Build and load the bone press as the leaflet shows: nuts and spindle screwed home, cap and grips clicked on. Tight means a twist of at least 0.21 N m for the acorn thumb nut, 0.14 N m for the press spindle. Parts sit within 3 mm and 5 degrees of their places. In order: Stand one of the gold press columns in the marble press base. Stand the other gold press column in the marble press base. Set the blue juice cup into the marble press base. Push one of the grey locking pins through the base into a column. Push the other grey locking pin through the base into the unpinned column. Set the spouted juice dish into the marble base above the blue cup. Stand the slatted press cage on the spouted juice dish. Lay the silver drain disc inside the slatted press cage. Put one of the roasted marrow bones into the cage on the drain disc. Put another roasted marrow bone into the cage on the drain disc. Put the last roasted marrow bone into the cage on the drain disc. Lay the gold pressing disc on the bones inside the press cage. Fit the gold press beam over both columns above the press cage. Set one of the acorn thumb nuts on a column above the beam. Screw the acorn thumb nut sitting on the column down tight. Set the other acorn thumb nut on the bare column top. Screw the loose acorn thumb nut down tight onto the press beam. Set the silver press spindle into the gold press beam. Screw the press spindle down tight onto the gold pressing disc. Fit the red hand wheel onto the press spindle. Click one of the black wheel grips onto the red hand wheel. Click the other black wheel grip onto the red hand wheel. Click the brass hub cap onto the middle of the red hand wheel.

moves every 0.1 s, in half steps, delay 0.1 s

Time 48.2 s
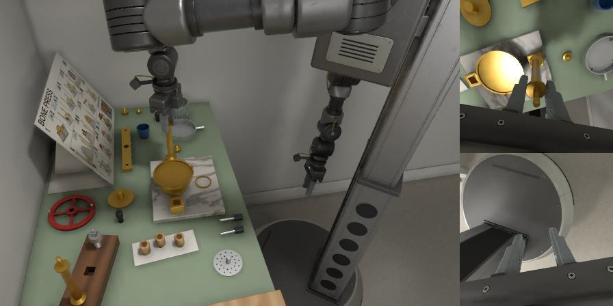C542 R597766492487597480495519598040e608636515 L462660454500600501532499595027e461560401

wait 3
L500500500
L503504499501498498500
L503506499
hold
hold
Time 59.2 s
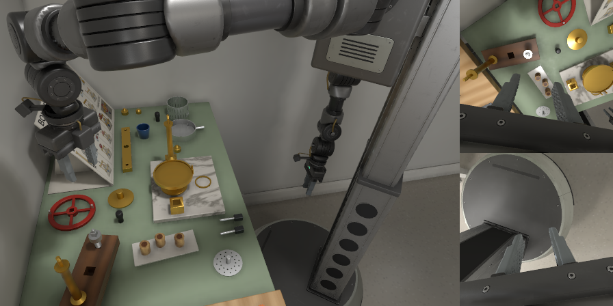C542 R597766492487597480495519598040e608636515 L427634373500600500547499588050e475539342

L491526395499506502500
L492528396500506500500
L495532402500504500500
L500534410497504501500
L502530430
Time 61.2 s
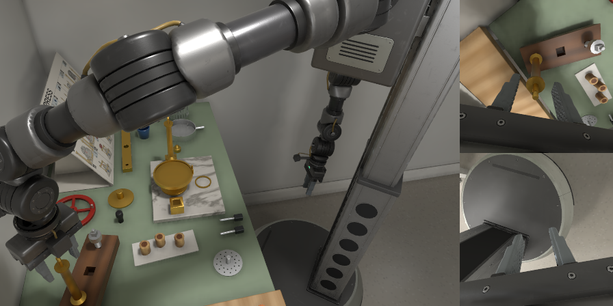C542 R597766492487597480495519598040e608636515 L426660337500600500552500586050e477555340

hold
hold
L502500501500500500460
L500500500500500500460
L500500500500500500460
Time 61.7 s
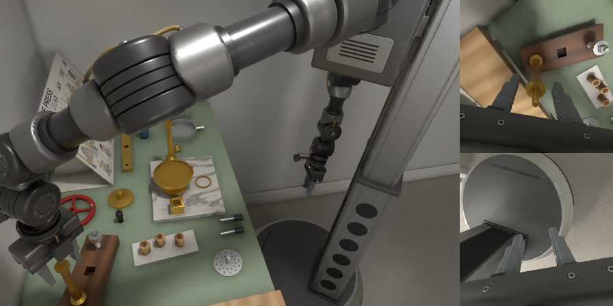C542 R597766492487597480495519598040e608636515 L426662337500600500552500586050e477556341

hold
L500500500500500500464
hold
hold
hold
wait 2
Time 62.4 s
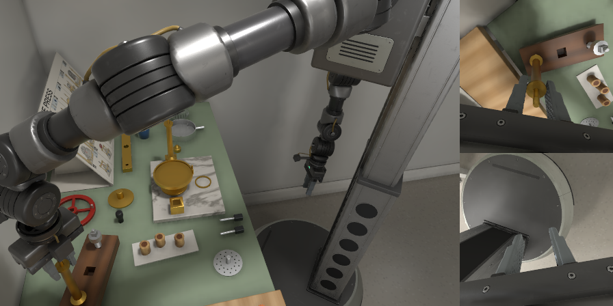C542 R597766492487597480495519598040e608636515 L426662337500600500552500586027e477556341

L500480500
L502458501e503466483
L502442504
L508438510
L524448537500498500500
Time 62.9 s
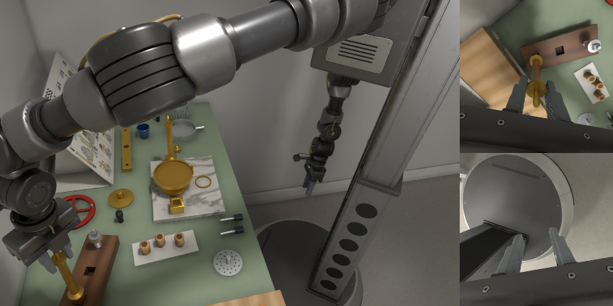C542 R597766492487597480495519598040e608636515 L426654337500600500552500586027e478551338

L542466564500494500500
L555480582503492499500
L559486590503492499500
L561490591503492499500e503492492
L563494592501492498500
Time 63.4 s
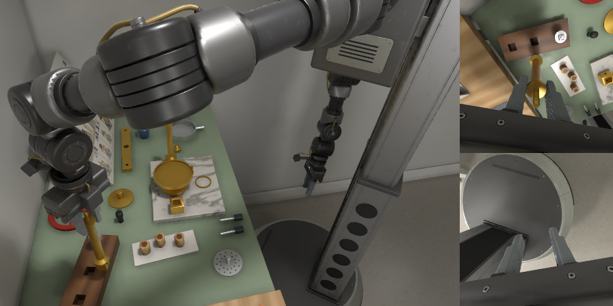C542 R597766492487597480495519598040e608636515 L440648358500600500546501589027e483545331

L562494593501490498500
L562494593501490498500
L563498592501492498500
L561498591503492499500e473504535
L561498591501490498500e468504544
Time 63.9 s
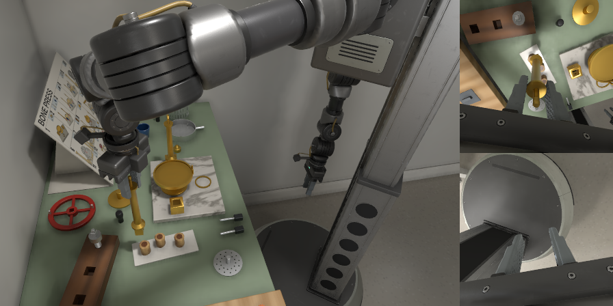C542 R597766492487597480495519598040e608636515 L456647383500600500538500592027e479546336

L561500591501490498500e464508553
L560502588500492500500e463512559
L556502583500492500500e463512562
L545504567e470512559
L532506546501498498500e480512542
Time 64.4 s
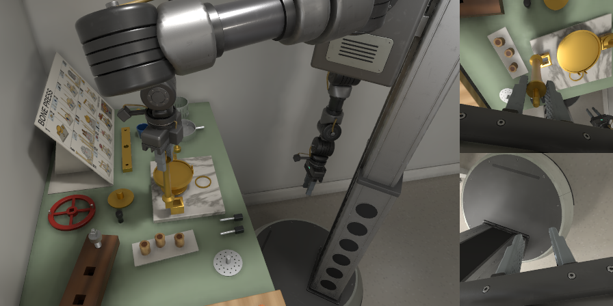C542 R597766492487597480495519598040e608636515 L471649405500600500531500595027e469550352

L517504522501498498500e492508521
Le498500503
hold
hold
L502496501
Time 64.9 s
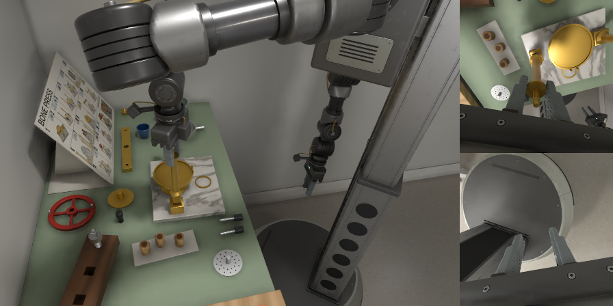C542 R597766492487597480495519598040e608636515 L473650407500600500531500595027e468551355

L502500501
L502506501
L500508500
L500508500
L502508501
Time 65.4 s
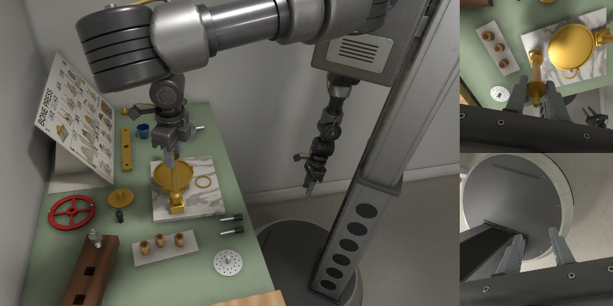C542 R597766492487597480495519598040e608636515 L472652407500600500531500595027e468552355

L502508501
L501508498
L501508498
L501508498
L502508501
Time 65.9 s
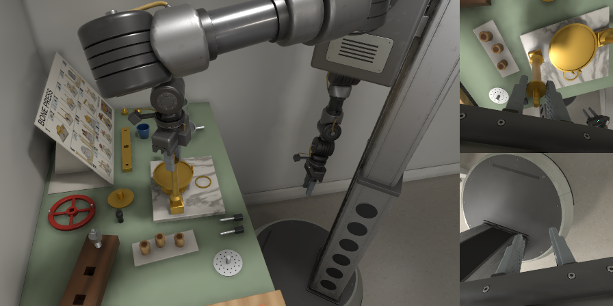C542 R597766492487597480495519598040e608636515 L473655407500600500531499595027e468554355

L502508501
L502508501
L500508500
L500508500
L501508498
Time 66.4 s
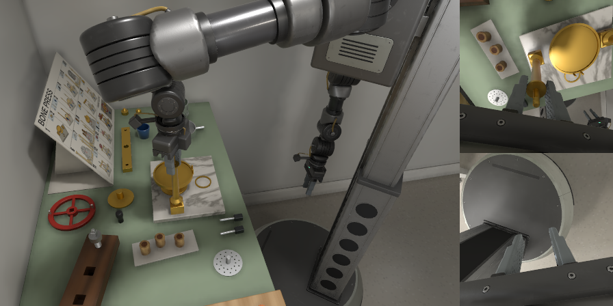C542 R597766492487597480495519598040e608636515 L473658407500600500531500595027e468556356

L503508499
L502504501499500502500
L500500500
hold
hold
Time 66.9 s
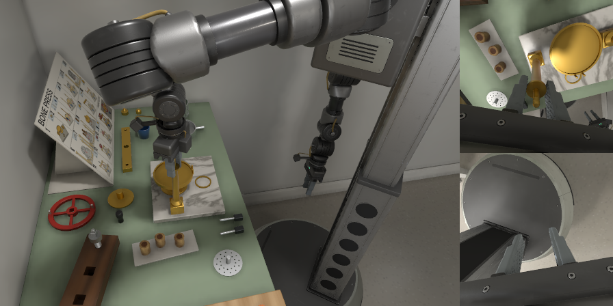C542 R597766492487597480495519598040e608636515 L473660407500600500531500595027e469557356

L500500500500500500515
hold
hold
hold
hold
hold
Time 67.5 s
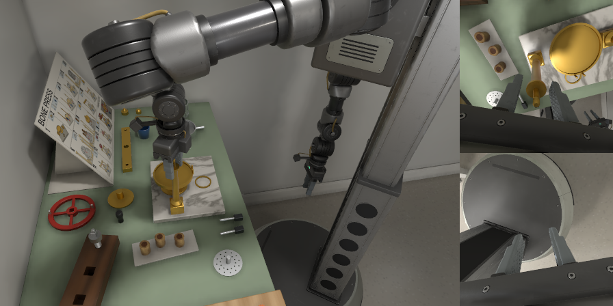C542 R597766492487597480495519598040e608636515 L473660408500600500531500595042e468557356

L500480500
L500456500
L502438501e498460492
L498436503e496456495
L469454516e493470512
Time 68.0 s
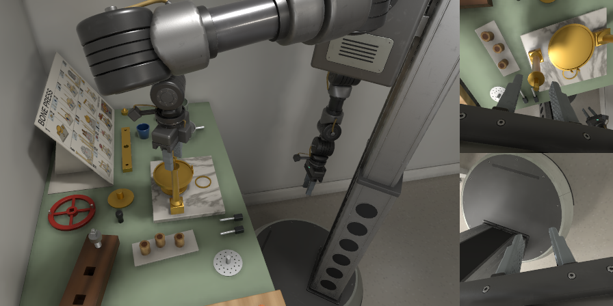C542 R597766492487597480495519598040e608636515 L473650407500600500531500595042e468552355

L438478531500500500526e485480531
L419502550
L417518561
L422526571498498499500
L433530576
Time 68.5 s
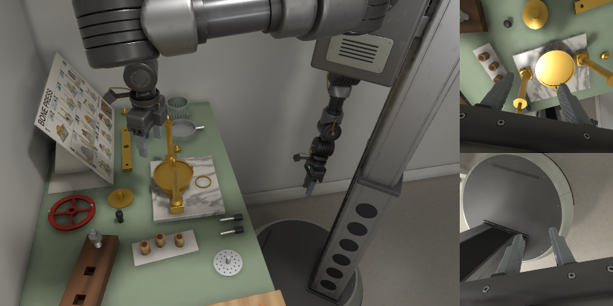C542 R597766492487597480495519598040e608636515 L453649421501600500530500595068e463550369

L447532585
L458538592501498503500e490526602
L474540597e496528604
L491542596e503532604
L508542600
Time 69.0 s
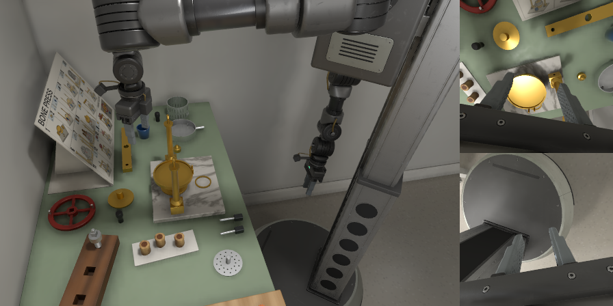C542 R597766492487597480495519598040e608636515 L443659445500600500529500596068e461557397

L523540598
L538538593501498503500
L550536586
L557534579500498500500
L559532571
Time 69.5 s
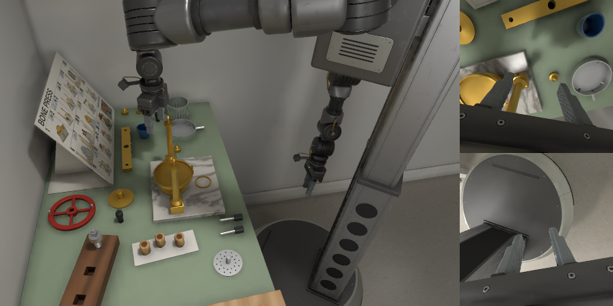C542 R597766492487597480495519598040e608636515 L454669470500600500528500596068e467568420

L550526555
L535520534
L518510516
hold
hold
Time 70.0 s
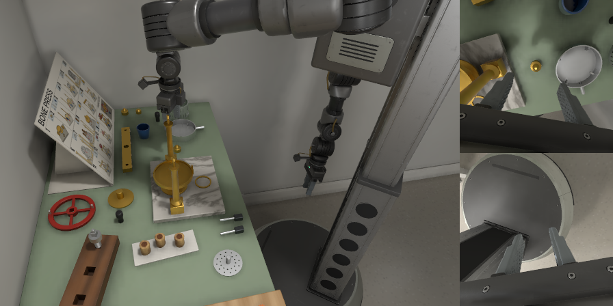C542 R597766492487597480495519598040e608636515 L462674478500600500527500596068e471572428

hold
hold
B504500499
B516500497
B532500493
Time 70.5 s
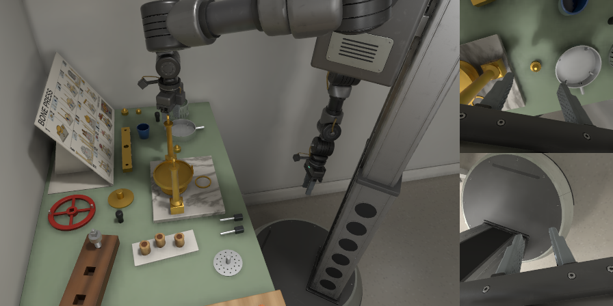C542 R597766493487597480495519598040e608636515 L461673478500600500528500596068e470572428

B545499488
B551499486
B551499488
B545499490
B532499493
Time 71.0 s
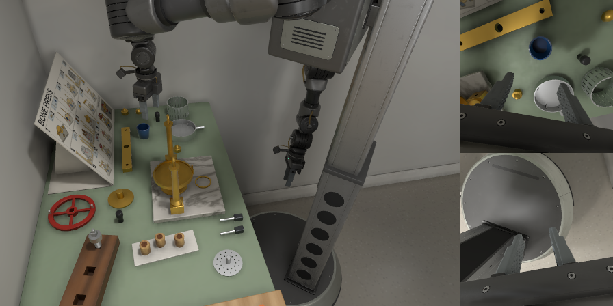C542 R574766505487597480499520598040e586636527 L437674497500600500532500595068e445572445

B516500498
hold
hold
hold
hold
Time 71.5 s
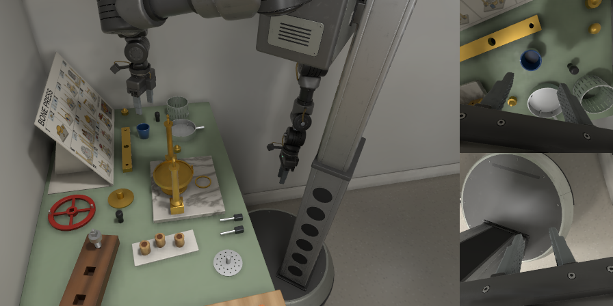C542 R571766506486597481499519598040e583636529 L435673499500600500532500595068e442572448

hold
L494516498500498500500
L493530493500496500500
L492542490500496500500
L488546493500496500500
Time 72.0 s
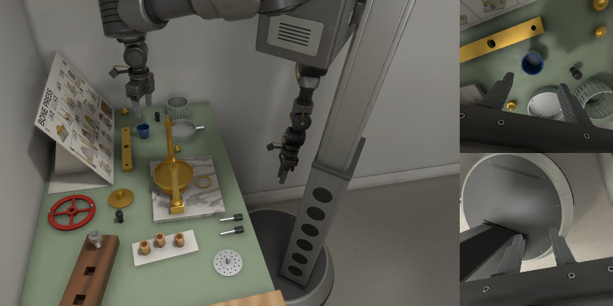C542 R571766506486597481499519598040e583636529 L433679498500600500530500595068e444576448

L487544494500496500500
L489534495500496500500
L495518497
hold
hold
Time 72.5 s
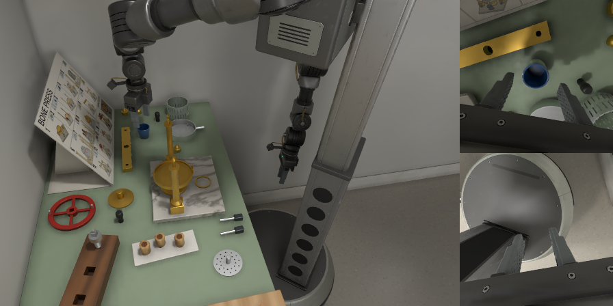C542 R571766507486597481499519598040e583636529 L431687497500600500528500596068e447581450

hold
L500514500
L502530501502500501500
L503538499
L501536498
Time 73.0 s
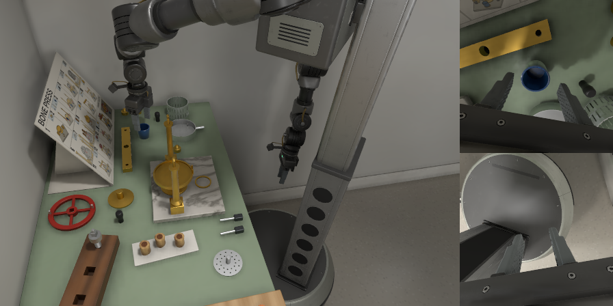C542 R571766507486597481499519598040e583636529 L432692496500600500527500596068e449584451

L500532500
L500526500
L500516500
hold
hold
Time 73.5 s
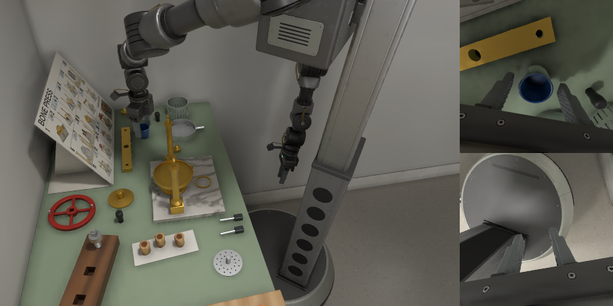C542 R571766507486597481499519598040e583636529 L432697496500600500528500596068e454588454

L500500500500498500460
L500500500500498500460
L500500500500500500460
L500498500500500500460
L500498500500500500490
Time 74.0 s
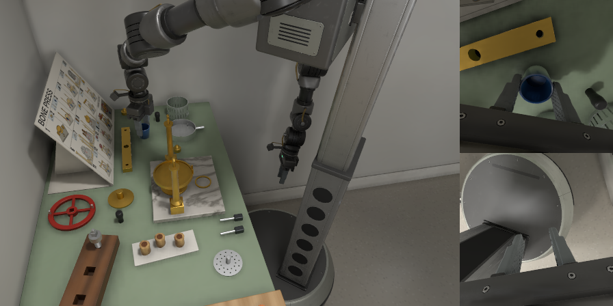C542 R571766507486597481499519598040e583636529 L432697497500600500527500596046e454589454

L500500500500500500490
L500500500500500500490
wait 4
L507484500
L519466500e467470477
L542454501e463472465
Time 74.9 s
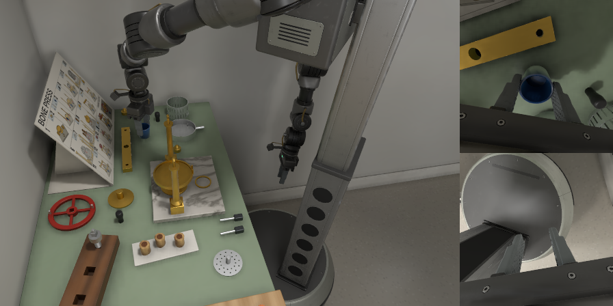C542 R571766507486597481499519598040e583636528 L433695497500600500527500596046e450586452

R501500498e501500503 L567448502e470484462
Re502502508 L578442504500498500500
L582440505
L582444505
L578450504e503510495
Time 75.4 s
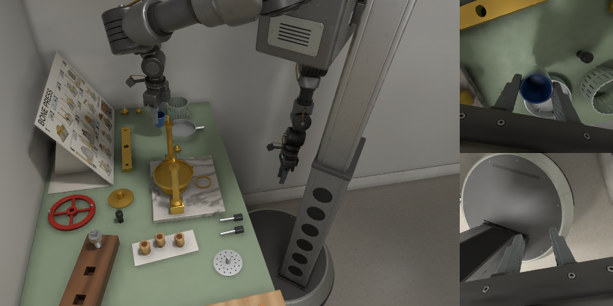C542 R571766506486597481499519598040e583636529 L449682497499600501526500597046e445582445

L560460502e519544488
L542472501498498499500e531564484
L522486499e525546490
hold
hold
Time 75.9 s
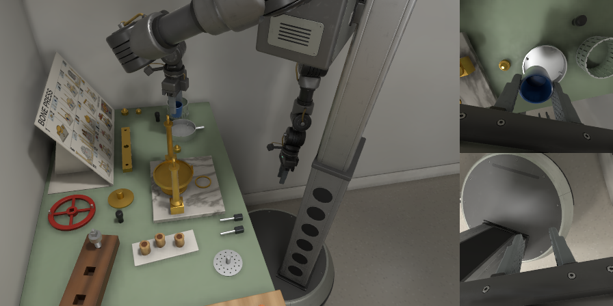C542 R571766507486597481499519598040e583636528 L463672498499600500525500597046e449591442

hold
hold
B495500507
B486500520
L502498497 B476499536
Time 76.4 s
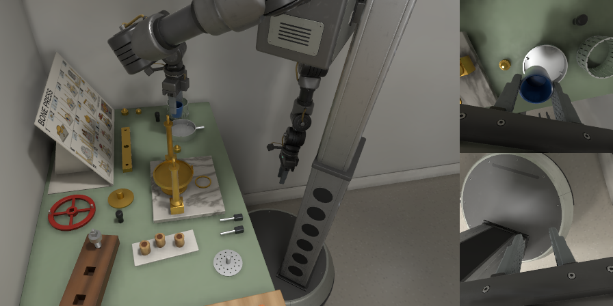C542 R572766506487597480498520598040e584636527 L463673496500600500524500597046e452591438

B468499550
L504496493 B460498560
R501498498 B455497568
B452497573
R499500502 B451497573
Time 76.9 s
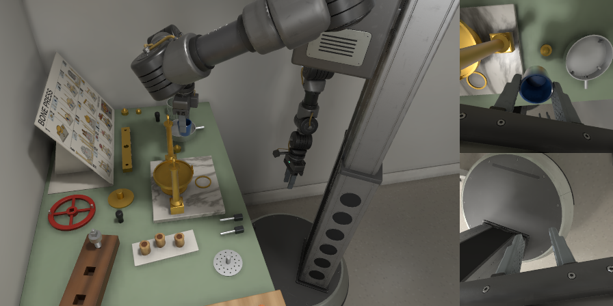C542 R579766498490597478480519596040e587636522 L475673469500600500506500600046e472591411

L502500501 B452497572
B455497567
L500500500 B461497559
B468498546
B477499532
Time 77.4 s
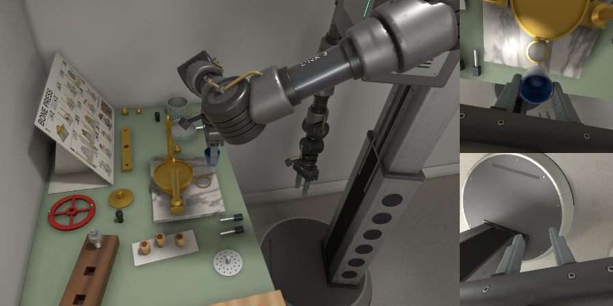C542 R593766490496597477455519587040e594636515 L501672433499600500478500598046e516591375

L495502504 B486499519
L495500504
R499500502
L496502502
hold
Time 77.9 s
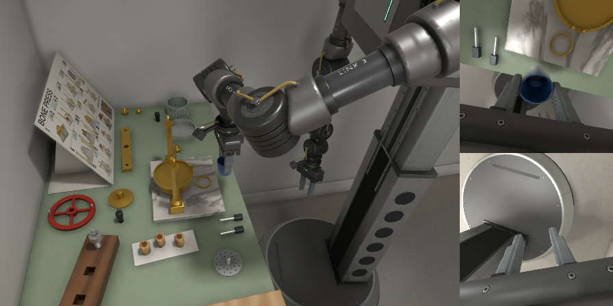C542 R596766489498597476451519585040e595636515 L506672428500600500474500596046e522591372

hold
L503498499
hold
hold
L481520507500502500500e493490515 B500500500
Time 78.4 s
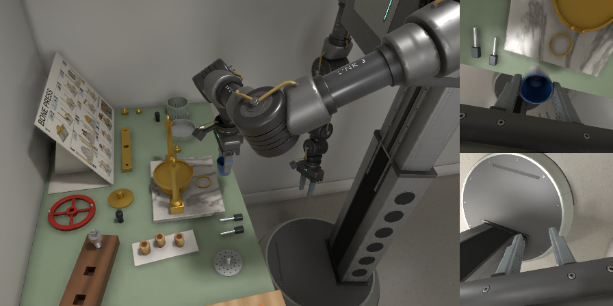C542 R596766489498597476451519585040e595636515 L506673428499600500474500597046e522591373

Re500500500 L463540517500504500500e490488534
L446556525500506500500
L437566529500506500500
L446558525502506501500
L459544519
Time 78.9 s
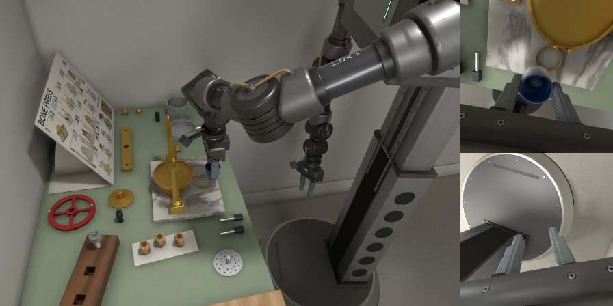C542 R596766489498597476451519585040e595636515 L496684433501600499477501597046e521591384

L477522509
hold
hold
L501500498
L501502498
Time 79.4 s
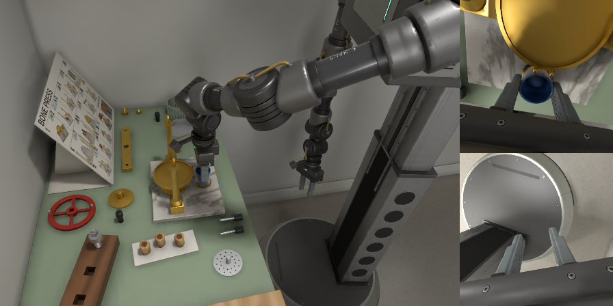C542 R596766489498597476451519585040e595636515 L490690435500600500479500598046e522591392

L500506500
L500510500
L502510501
L500510500
L500510500
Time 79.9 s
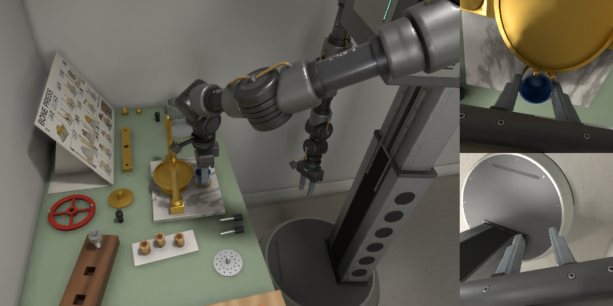C542 R596766489498597476451519585040e595636515 L490692435500600500479500598046e523592394

L500508500
hold
L500500500
hold
hold
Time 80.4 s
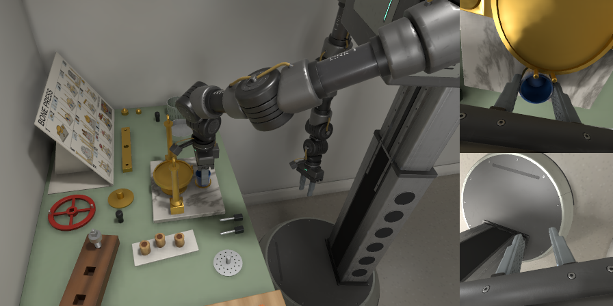C542 R596766489498597476451519585040e595636515 L490693435500600500479500598046e523593394

hold
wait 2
L500500500500502500514
hold
L500500500500500500500
hold
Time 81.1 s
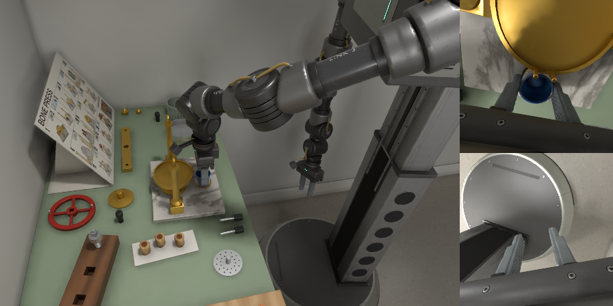C542 R596766489498597476451519585040e595636515 L490693435500600500480500598059e523593394

hold
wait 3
L500480500
L501456498
L500438486
L501436468498498499476
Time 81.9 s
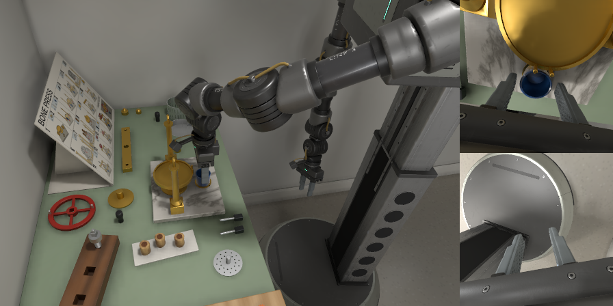C542 R596766489498597476451519585040e595636515 L490687435499600500479500598060e521590388

L507450440499498502500
L515472417498498503500
L526496403496498510500e514504388
Re500500500 L537512405495496518500e527512389
L550524413496496521500
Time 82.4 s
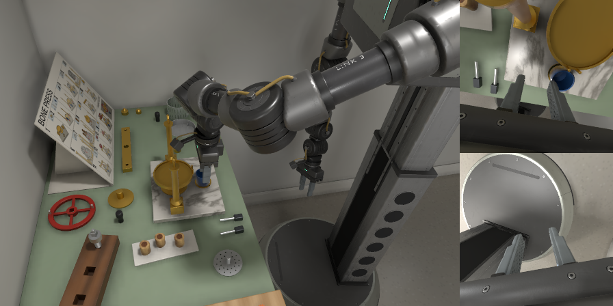C542 R596766489498597476451519585040e595636515 L493678419495600499478500598036e521588369

L560528424495496523500
L568532434493496522500
L575534445493496522500e563542438
L576536458493496522500e579558446
L574534469494496520500e592564452
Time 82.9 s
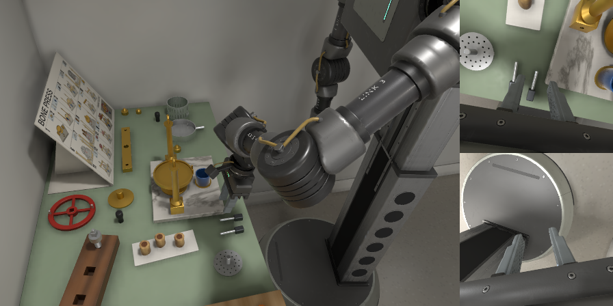C542 R596766489498597476451519585040e595636515 L511686398473596492474500596036e539600343

L561530479496496514500e580550463
L542522489497498508500e554528475
Re498500503 L521512497500500504500e525512487
hold
hold
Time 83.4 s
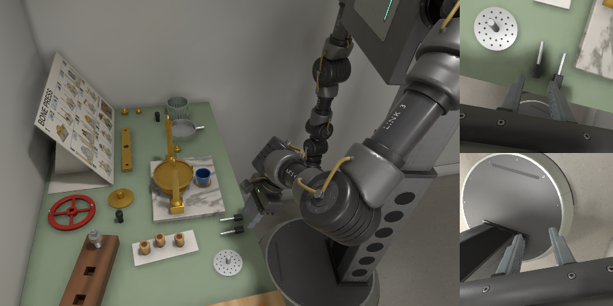C542 R596766489498597476451519585040e595636515 L523692394464593489471500596036e551607337

L499500502500500500500
L500502500
L496514500
L488526497
L483534497
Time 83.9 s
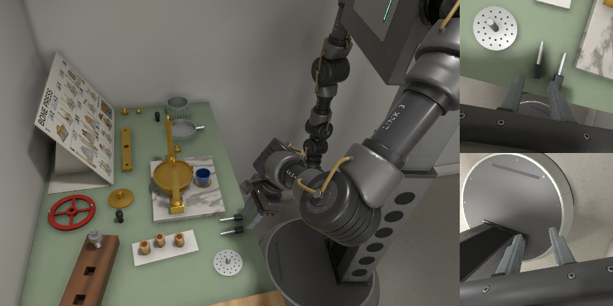C542 R596766489497597476451519585040e595636515 L523694394464593489471500596036e551607337

L483534497502500501500
L488528497
L492524497
L496514500
hold
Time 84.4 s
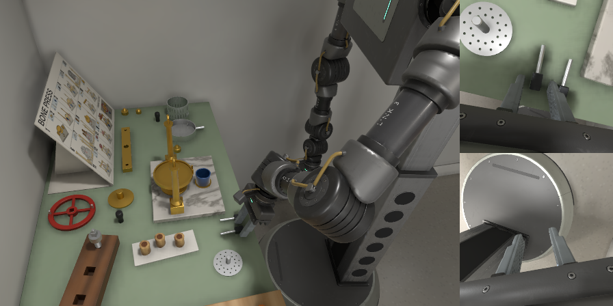C542 R596766489498597476451519585040e595636515 L519702393464593489471500596036e549607339

hold
L500500500500500500464
hold
hold
hold
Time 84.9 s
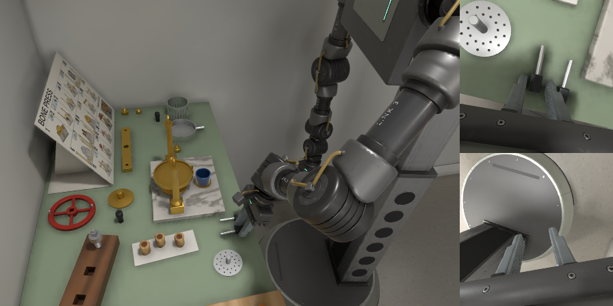C542 R596766489498597476451519585040e595636515 L519702393464593490471500596015e548607339

hold
hold
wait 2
L497480498e496492495
L486460496e494488491
L455452500500502500500e482484498
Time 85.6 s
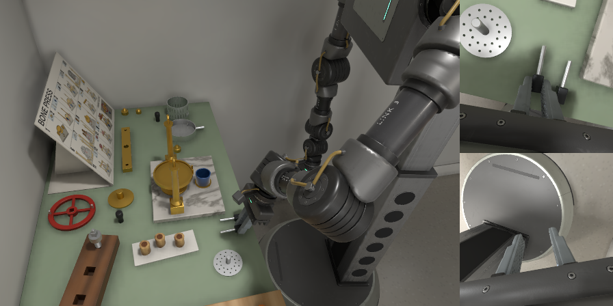C542 R596766489498597476451519585040e595636514 L517698393464593490471499596015e548605338

L428458509498506499500e470484514
L423468536498506499500e462492542
L432478566499506502500e458502566
L451494585499506502500e463510581
L462508587500506500500e471510583
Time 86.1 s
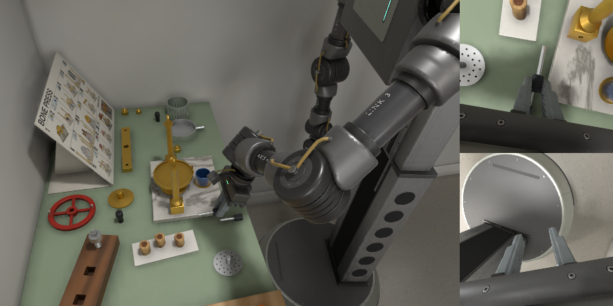C542 R596766489498597476451519585040e595636515 L501691402463593491476500597015e540603346

L470518559500506500500
L470522528
L481516507
hold
L500500500502500501500
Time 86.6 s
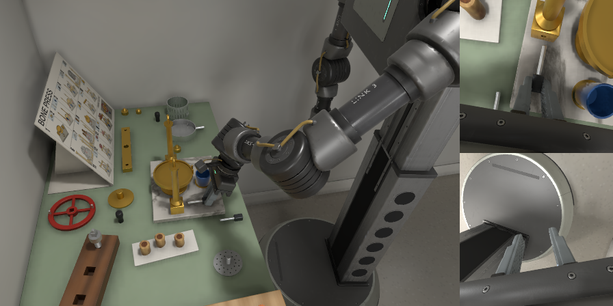C542 R596766489498597476451519585040e595636514 L494696413463593492479500598015e535605360

hold
hold
hold
L496500495
L492500495
L490498494
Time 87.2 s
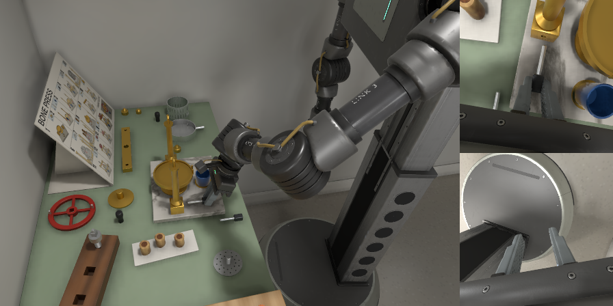C542 R596766489498597476451519585040e595636514 L494696413463593492479500598015e535605359

L492498495500502500500
L492500495
L490500496
L488500497
L488500497
